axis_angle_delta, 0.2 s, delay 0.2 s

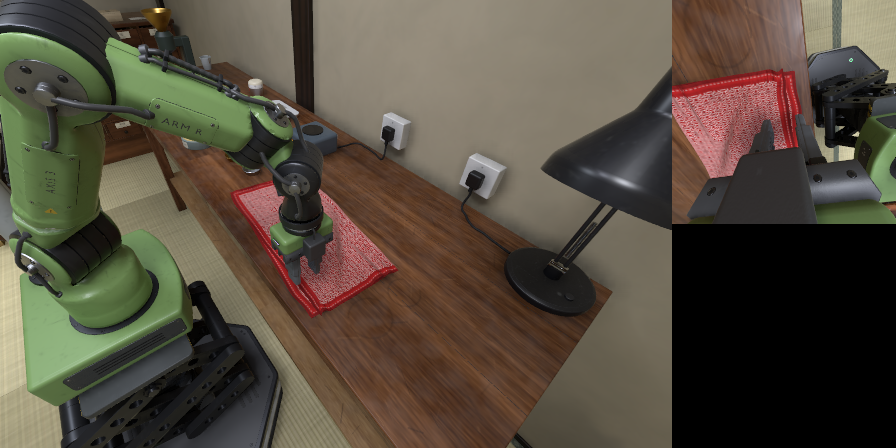R 322 -206 837, 0 1 -100, -100 2 0, 33. Camera 132 -516 1295, 47 56 -68, 78 -62 3

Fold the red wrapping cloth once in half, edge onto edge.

position: -0.6 -6.1 -0.4; rotation: -0.95 -0.06 -0.29 0.3
